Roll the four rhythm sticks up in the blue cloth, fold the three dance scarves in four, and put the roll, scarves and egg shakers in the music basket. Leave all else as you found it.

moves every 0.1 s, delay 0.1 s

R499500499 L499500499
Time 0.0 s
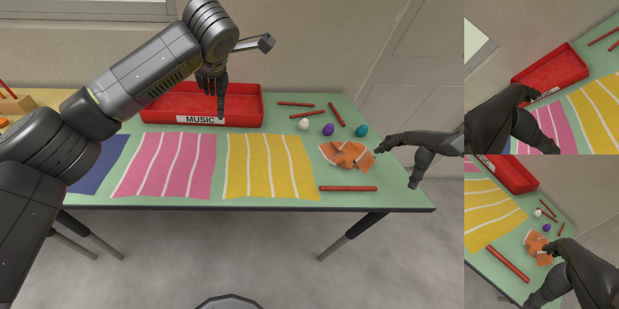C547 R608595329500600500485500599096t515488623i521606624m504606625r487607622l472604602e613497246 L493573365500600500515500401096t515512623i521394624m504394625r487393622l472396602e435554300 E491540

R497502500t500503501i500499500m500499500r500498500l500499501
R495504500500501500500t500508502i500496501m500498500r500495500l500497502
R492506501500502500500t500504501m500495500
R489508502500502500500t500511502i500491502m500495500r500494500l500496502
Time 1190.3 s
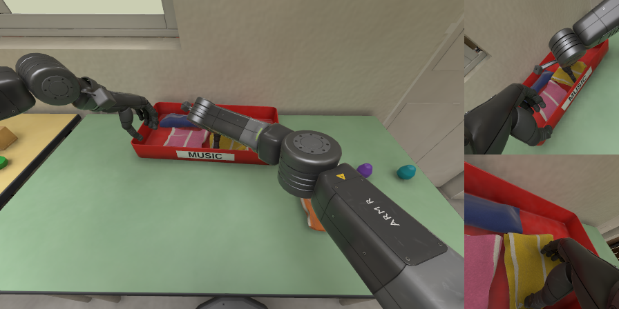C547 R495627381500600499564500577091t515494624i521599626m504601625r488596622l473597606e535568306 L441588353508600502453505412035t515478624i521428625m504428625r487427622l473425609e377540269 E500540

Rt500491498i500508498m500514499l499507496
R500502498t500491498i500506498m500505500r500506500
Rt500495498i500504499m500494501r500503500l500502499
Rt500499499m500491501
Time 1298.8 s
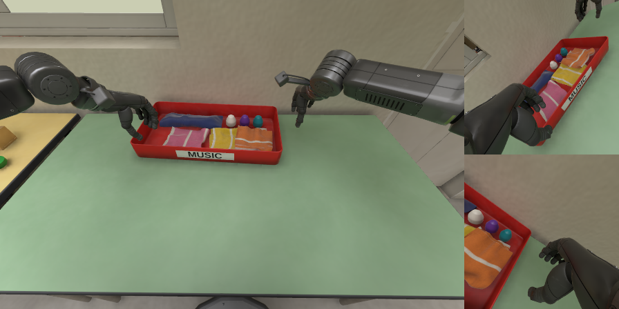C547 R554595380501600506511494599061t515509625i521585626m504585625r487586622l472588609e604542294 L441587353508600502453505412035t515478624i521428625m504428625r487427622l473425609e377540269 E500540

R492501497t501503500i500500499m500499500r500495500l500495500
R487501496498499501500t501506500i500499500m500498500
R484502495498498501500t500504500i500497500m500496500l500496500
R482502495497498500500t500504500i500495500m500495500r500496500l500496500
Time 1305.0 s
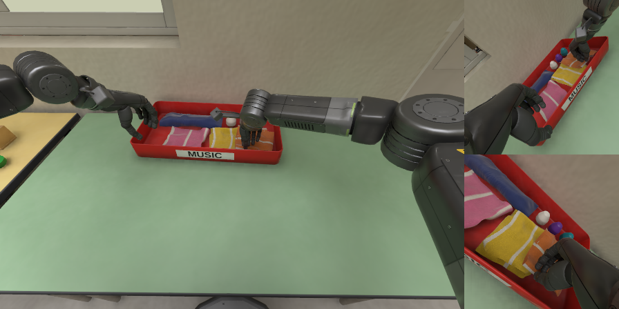C547 R512620370501599490500510599002t515538625i521555626m504555626r487556622l472558609e577552307 L441587352508600502453505412035t515478624i521428625m504428625r487427622l473425609e377540269 E500540

R501510499
R500509499
R501508499
R501506499
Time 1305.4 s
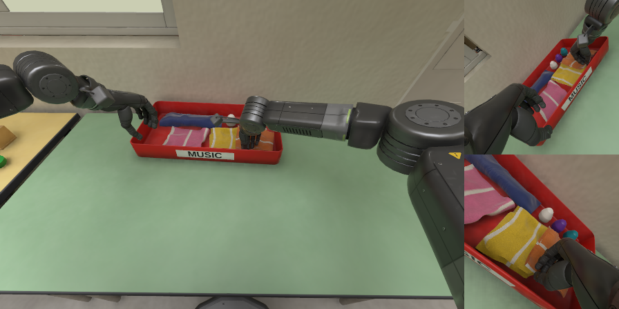C547 R512624370501599490500510599002t515538625i521555626m504555626r487556622l472558609e577555307 L441587352508600502453505412035t515478624i521428625m504428625r487427622l473425609e377540269 E500540

R501504499
hold
Ri501501500
hold
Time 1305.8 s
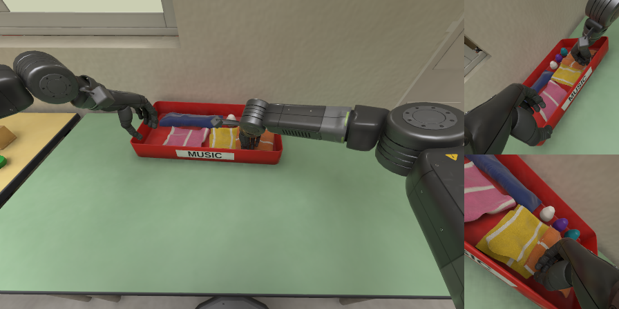C547 R512626370501600490500510600002t515538625i521554625m504555625r487556622l472558609e576556308 L441587352508600502453505412035t515478624i521428625m504428625r487427622l473425609e377540269 E500540

hold
R501501499i500502500
R500500499
R500498500
R501496500i500502501
R501494500
R501492500499500501500i500500501
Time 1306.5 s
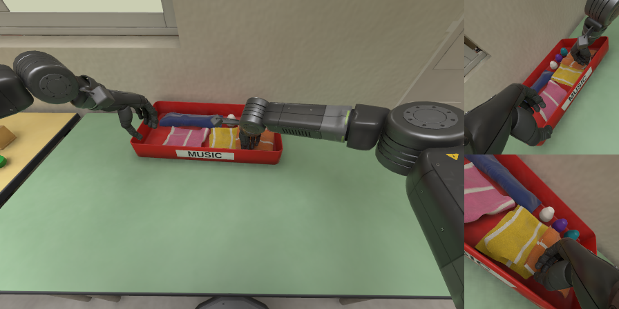C547 R512624371501599490500510599003t515538625i521557626m504555625r487556622l472558609e577555307 L441587352508600502453505412035t515478624i521428625m504428625r487427622l473425609e377540269 E500540

R501490499i500499500e500491500
R502488499
R502486499
R502484499t500499500i500501500m500502500r500502500l500502500
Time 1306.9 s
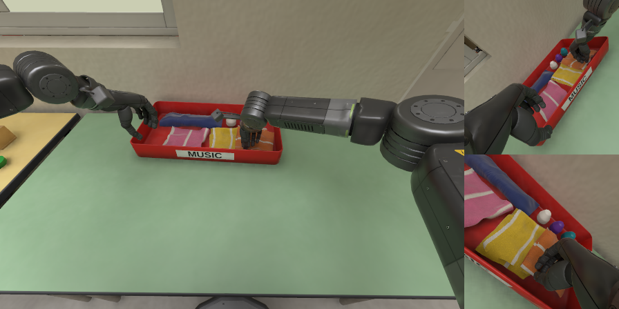C547 R513620371500599489500511599003t515538625i521556626m504555625r487556622l472558609e577552307 L441587352508600502453505412035t515478624i521428625m504428625r487427622l473425609e377540269 E500540

R504482499501500500500
R506480499t500498500i500502500m500502500l500502500
R508480500501500500500t500498500i500502500m500502500r500502500l500502500
R510481500r500501500
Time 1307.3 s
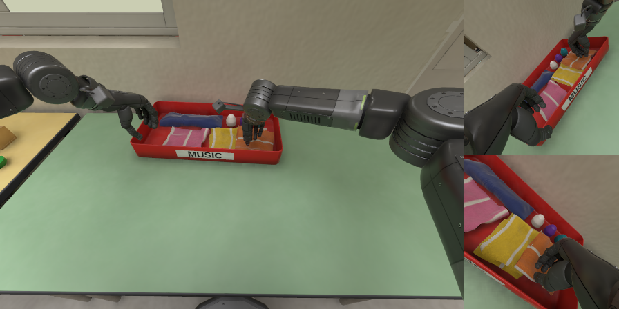C547 R515612371500600490500510600006t515536625i521557626m504557625r487558622l472560609e580548306 L441587352508600502453505412035t515478624i521428625m504428625r487427622l473425609e377540269 E500540

R509483500501500500500t500498500i500502500m500502500r500502500l500502500
R507487499
R504493499
R502497500
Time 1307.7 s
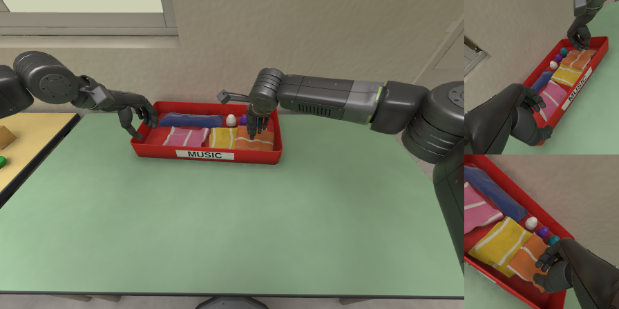C547 R518607371500600491500509600010t515534625i521559626m504559625r487560622l472562609e582546305 L441587352508600502453505412035t515478624i521428625m504428625r487427622l473425609e377540269 E500540

hold
hold
hold
R503496498501501500500t500498500i500502500m500502500r500502500l500502500 L504500502500499501500m500501500r500501500
R506491498r500501500 L507501506499497501500t500498500i500502500m500502500r500502500l500502500
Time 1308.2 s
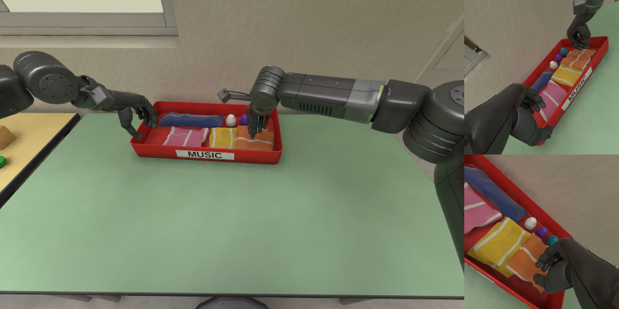C547 R518606371500600491500509600010t515534625i521559626m504559625r487560622l472562609e582546305 L441587352508600502453505412035t515478624i521428625m504428625r487427622l473425609e377540269 E500540

R510487498501501500500t500495500i500505500m500505500r500504500l500505500 L511501509498495502500t501496500i500501500
R512486497501501500500t500499500i500501500m500501500r500501500l500501500e509488495 L512503511498494502500t500498500i500501500m500502500r500502500l500501500
R515484496502502500500t500494500i500506500m500506500r500506500l500506500e513488493 L514504512498494503500t500499500r500502500l500502500
R518483496502502500500t500499500i500501500m500501500r500502500l500501500 L515505513498494503500t500496500i500503500m500502500r500504500l500504500
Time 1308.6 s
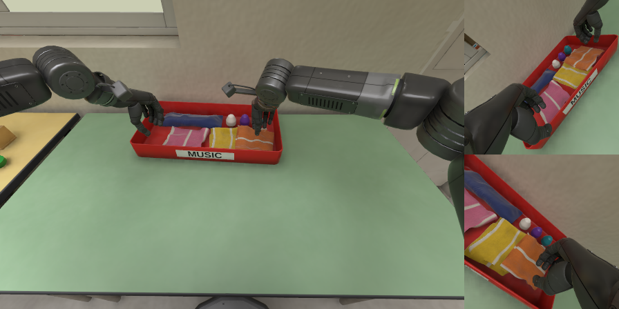C547 R522600370500600493502507600018t515530625i521563626m504563625r487564622l472566609e587541303 L446588357505600499460501408031t515476624i521429625m504430625r487430622l473427609e382537276 E500540

R521484494503502500500t500493500i500507500m500507500r500507500l500506500 L517505513498493503500t500497500i500504500m500503500
R524485492503501500500t500499500i500501500m500501500r500501500l500501500 L517506513498493503500t500496500i500504500m500505500r500505500l500505500
R528486488504501500500t500494500i500506500m500506500r500506500l500506500 L518508513498493503500t500497500i500504500m500505500
R531486483505501500500t501499500i500501500m500501500r500501500l500501500 L519510514497493502500i500501500m500501500r500505500l500505500
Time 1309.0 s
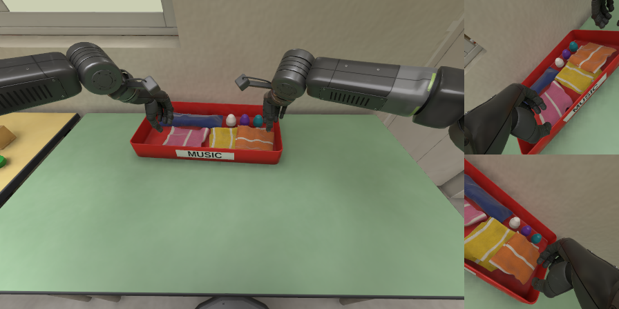C547 R530594368500600497504503600026t514526625i521568626m504568625r487568622l472570609e593539300 L452590362502600496468497405024t515472624i521433625m504434625r487434622l473432609e388535282 E500540

R534487478505502499500t501494500i500506500m500506500r500506500l500506500e535494476 L520513514497492502500t500495499i500502499m500501499
R536488474505502499500t500499500i500501500m500501500r500500499l500501500e537495472 L519515513497492502500t500497500i500504500m500505500r500504500l500505500
R537489471505501500500t500494500i500506500m500506500r500506500l501506500e537496468 L518516511498492502500t500497500m500505500r500503500e525498519
R536492470505501500500t500499500i500501500m500501500r500501500l501501500 L515517509498493502500t500498501r500503500l500504500
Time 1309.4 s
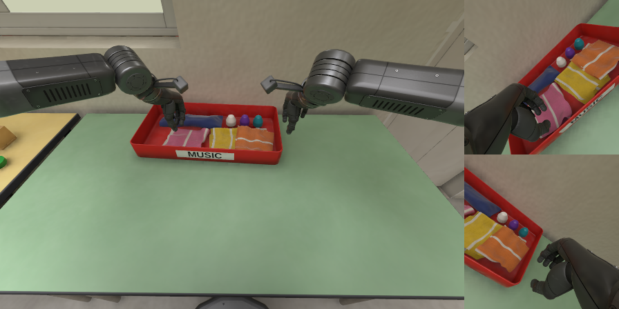C547 R544589360500600505506495600035t515522625i521572626m504572626r487572621l472574609e607537291 L459595368500600492478492403016t515468624i521437625m504438625r487439622l473437609e398534291 E500540

R533493470505501500500t500493500i500506500m500506500r500506500l500506500 L512516508498494502500t500497500i500504500m500503500l500502500
R532494469505501499500t500499500i500501500m500501500r500501500l500501500 L509519506498495501500t500496500i500504500m500503500r500502500l500502500
R531495468505501499500t500493500i500506500m500506500r500506500l500506500 L507520504498495501500i500504500m500503500r500502500
R530495466505501499500t500499500i500501500m500501500r500501500l500501500 L507521503498496501500t500496499i500501499m500501499r500502500l500502500
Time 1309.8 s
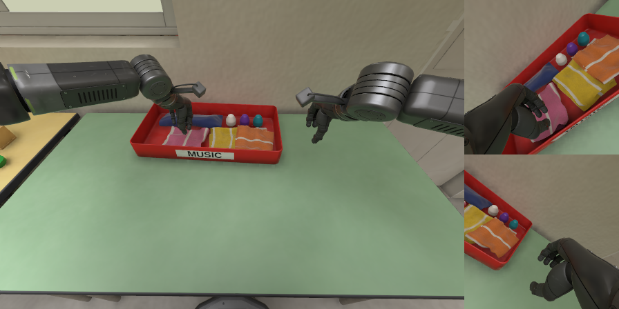C547 R558586348501599512508488599043t515518625i521576626m504576626r487577622l472579609e621539276 L464602371498599488486488402008t515465624i521441625m504442625r487442622l473440609e406536296 E500540

R527497466505501499500t500494500i500506500m500506500r500506500l500506500 L505520502498496500500t500499500i500502500m500502500
R524498468504500499500t500499500i500501500m500501500r500501500l500501500 L504520502498497500500t500498500i500501500m500501500r500501500
R519499473503500500500t500493500i500506500m500506500r500506500l500506500 L502517501499497500500t500496499i500502500
R514500480502500500500t500490500i500510500m500510500r500510500l500508499 L501513500t500499500i500502500m500501500
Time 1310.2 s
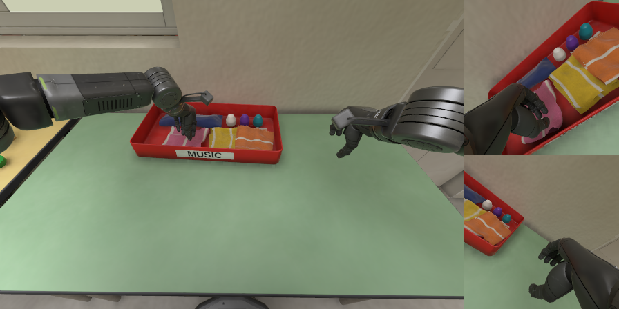C547 R569584335502598520508480598053t515513625i521581626m504581626r487581622l472584610e633545257 L466611372498599485492485402003t516462624i521443625m504444625r487444622l473442609e411540300 E500540

R507500488t500490500l500508498 L499507499500499500500t500498500
Rl500505498 L499503499t499501501e502499501
Lt500498500m500501500e502496500
R500501500500501500500 Lt500501500
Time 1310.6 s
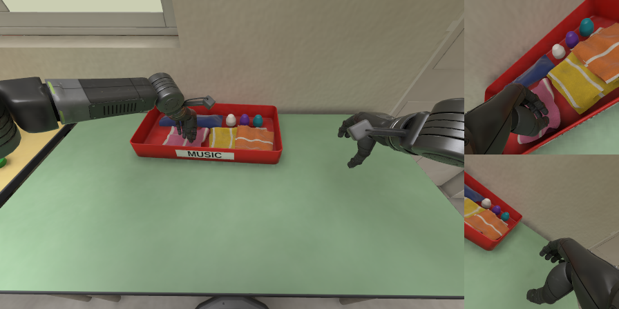C547 R571584332502598521508479597071t515504625i521590626m504590626r487590622l473589609e635546253 L466613372498599484493484401001t515461624i521445625m504445625r487444622l473442609e411541301 E500540

Lt500501500
hold
Lm500499500
R499500499
hold
R498500499 L499500500
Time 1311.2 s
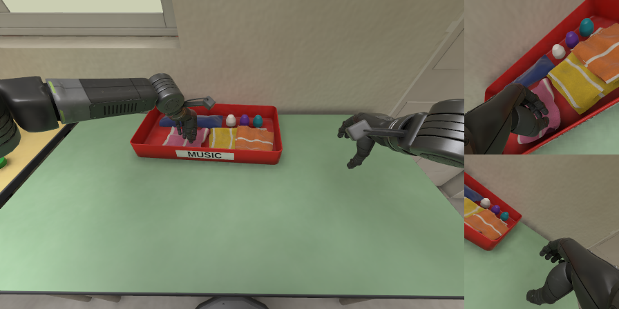C547 R571585332502598521509479597072t515503625i521590626m504590626r487591622l473589609e634546254 L466613372498599485493485401002t515461624i521445625m504444625r487444622l473442609e412541301 E500540

hold
hold
L499501499
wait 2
L500504499
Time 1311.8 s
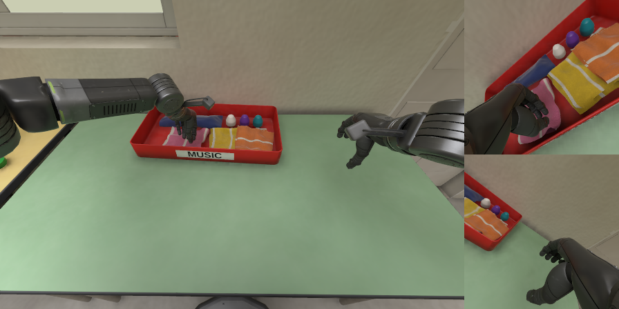C547 R571585332502598521509479597072t515503625i521590626m504590626r487591622l473589609e634546254 L466613372499599485493485401002t515461624i521445625m504444625r487444622l473442609e411541301 E500540

L501508499499499500500
L501512499
L501514499499499500500
L501514499
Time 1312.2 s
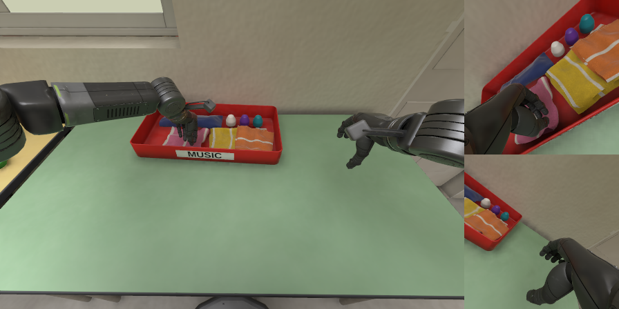C547 R571585332502598521509479597072t515503625i521590626m504590626r487591622l473589609e634546254 L466617372499599483494483402002t515461624i521445625m504444625r487444622l473442609e412543301 E500540

L501513499499499500500
L500512499
L500511499
L499510499
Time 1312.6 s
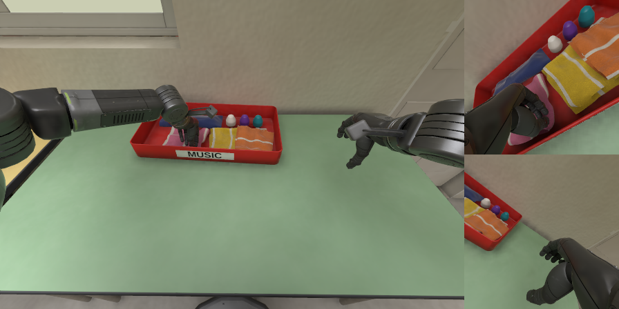C547 R571585332502598521509479597072t515503625i521590626m504590626r487591622l473589609e634546254 L467622372499598482495482402002t515461624i521445625m504444625r487444622l473442609e413546302 E500540

L499509499
L499509499
L500508499
L500506499
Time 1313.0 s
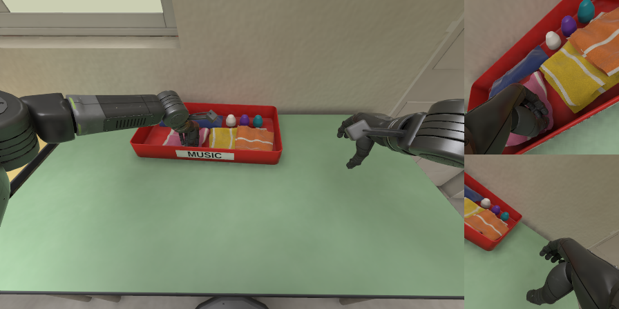C547 R571585332502598521509479597072t515503625i521590626m504590626r487591622l473589609e634546254 L466625372499598482495482402002t515461624i521445625m504444625r487444622l473442609e413547303 E500540

L499503500
hold
L499502499
hold
Li500499501
Li500498501
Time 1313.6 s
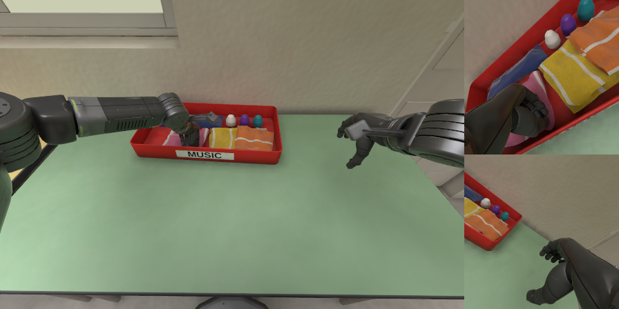C547 R571585332502598521509479597072t515503625i521590626m504590626r487591622l473589609e634546254 L467626372499598483495482402001t515462624i521446625m504445625r487444622l473442609e414548303 E500540

hold
Lt499500501
hold
L499501500t499500500
L499499500i501497501
L499497500
L500494500
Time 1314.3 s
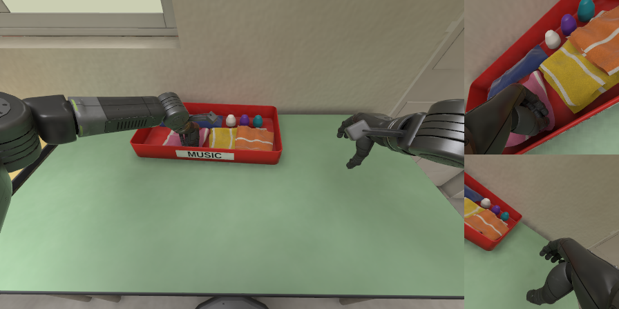C547 R571585332502598521509479597072t515503625i521590626m504590626r487591622l473589609e634546254 L466626372499598482495482402002t515462625i521445626m504445625r487444622l473442609e414548303 E500540

L500492500501500499500
L500490500i499501499e499492499
Re500496498 L499488500i499502499
L499485499
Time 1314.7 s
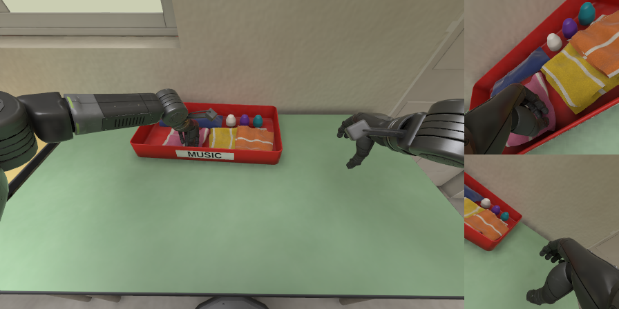C547 R571584332502598521509479597072t515503625i521590626m504590626r487591622l473589609e634546254 L466622372500599483495483402003t515462624i521444626m504444625r487444622l473442609e413545302 E500540

L499483499
L497482499t500502500i500498500m500498500r500498500l500498500
L494481499501501500500
L490480499502501500500t500504500i500496500m500496500r500496500l500496500
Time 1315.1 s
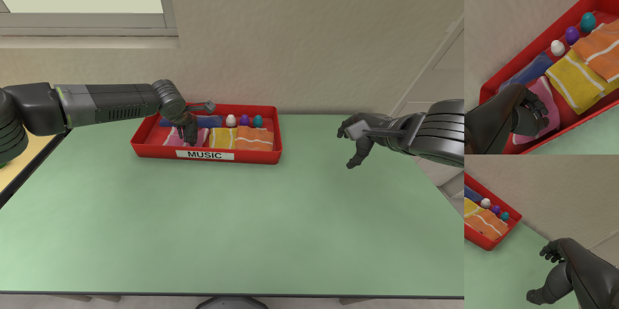C547 R571585332502598521509479597072t515503625i521590626m504590626r487591622l473589609e634545254 L466617372500599483495483402003t515462624i521445625m504444625r487443622l473442609e412543301 E500540

L488480500502501500500
L488482500501501500500t501503500i500497500m500497500r500497500l500497500
L489485500501501500500
L492490499
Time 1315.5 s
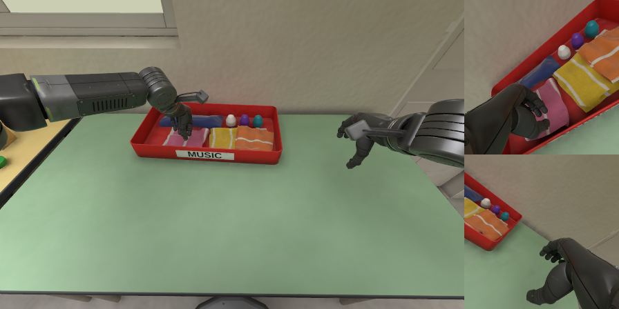C547 R571585332502598521509479597072t515503625i521590626m504590626r487591622l473589609e634545254 L462608373499599485493485401010t515466624i521441625m504440625r487440622l473438609e408539299 E500540

hold
hold
hold
L498496499501500500500t500502500i500498500m500498500r500498500l500498500
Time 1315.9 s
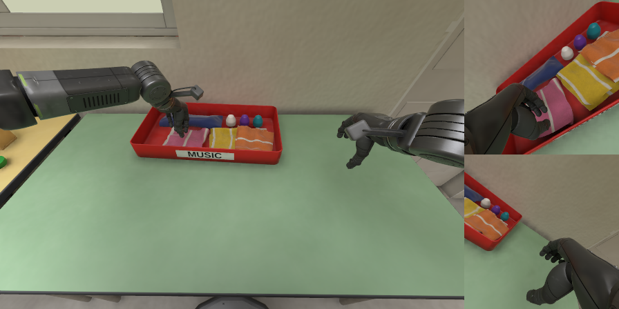C547 R571585332502598521509479597072t515503625i521590626m504590626r487591622l473589609e634545254 L460606373499599486493486401012t515467624i521440625m504439625r487439622l473437609e406538297 E500540

L496491499t500503500i500497500
L494486498502500500500t500505500i500495500m500495500r500496500l500495500e493491493
L493484496502500500500t500502500i500498500m500498500r500498500l500498500e493490493
L491484495503500500500t500506500i500494500m500494500r500494500l500494500e490490491
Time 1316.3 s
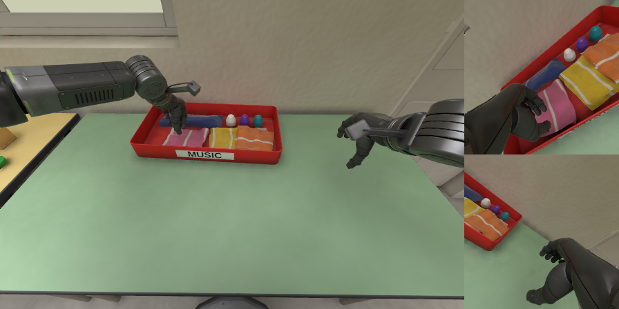C547 R571584332502598521509479597072t515503625i521590626m504590626r487591622l473589609e634545254 L458602372499599488493488401019t515470624i521436625m504436625r487436622l473433609e405537296 E500540

L489483494503500499500t500502500i500498500m500498500r500497500l500498500
L487485491504499499500t500508500i500493500m500493500r500493500l500493500
L486485488505499500500t500502500i500498500m500498500r500498500l500498500
L485486483505499500500t500507500i500493500m500493500r500494500l500494500
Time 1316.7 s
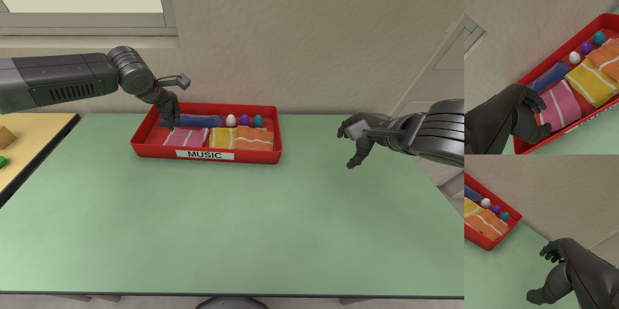C547 R571585332502598521509479597072t515503625i521590626m504590626r487591622l473589609e634545254 L454595370500600493494493400030t515475624i521431625m504431625r487430622l473428610e400533292 E500540

L484487479505499500500t500502500i500498500m500498500r500499500l500499500
L482488475506499500500t500507500i500493500m500493500r500493500l500493500
L481490472506499500500t500502500i500499500m500499500r500498500l500498500
L481491470506498499500t500507500i500494500m500494500r500493500l500493500e473499469
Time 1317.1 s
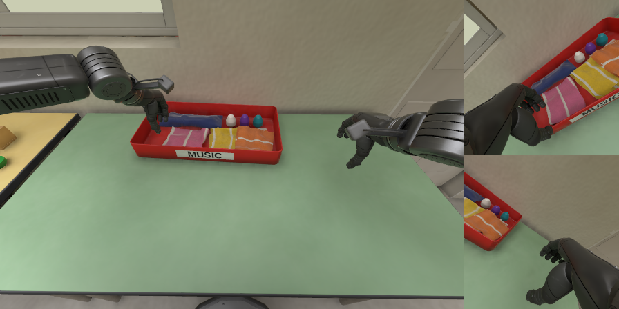C547 R571585332502598521509479597072t515503625i521590626m504590626r487591622l473589609e634545254 L447589361500600502495502400040t515480624i521425625m504425625r487425622l473423610e390531283 E500540

L482492468506498499500t500502500i500499500m500499500r500498500l500499500
L482493464507498500500t500507500i500493500m500493500r500493500l500493499
L482494461507498500500t500501500i500498500m500499500r500499500l500499499
L484496461507499500500t500507500i500493500m500493500r500494500l500493500
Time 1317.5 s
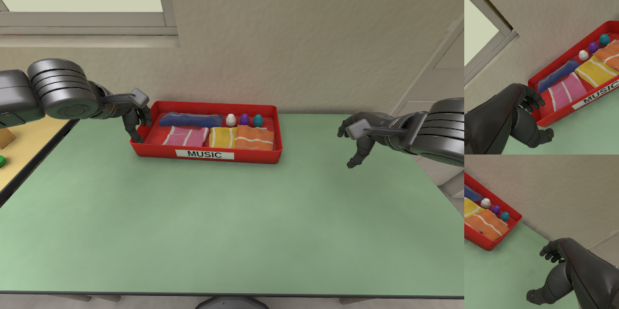C547 R571584332502598521509479597072t515503625i521590626m504590626r487591622l473589609e634545254 L440586348500599512498512401050t515486625i521421625m504421625r487420622l473418609e379532270 E500540

L486497462506499500500t500502500i500499500m500499500r500499500l500499500
L488498468505499500500t500507500i500494500m500493500r500493500l500494500
L491499475503499500500t500508500i500492500m500492500r500492500l500493499
L495501486
